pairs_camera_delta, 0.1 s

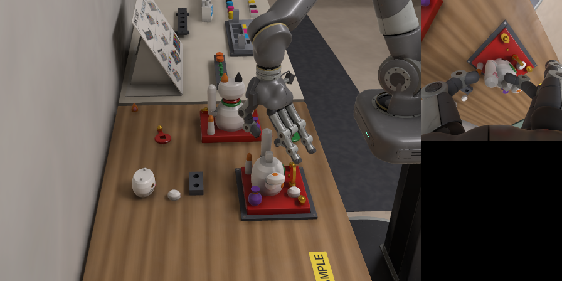R 143 -3 1425, 3 86 51, 71 34 -61, 49, tips 0 -37 159, 30 114 166, 0 35 162, -30 116 165. Base. Camera 904, 0 -84 -54

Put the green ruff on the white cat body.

position x=+2 y=-30 z=-15 rotation rx=+0.1 ry=+0.1 rz=-0.1 grip=+2 thumb thumb_x=+0 thumb_y=-1 thumb_z=+0 index index_x=+0 index_y=+10 index_z=-8 middle middle_x=+0 middle_y=+1 middle_z=+0 ring ring_x=+0 ring_y=+8 ring_z=-7
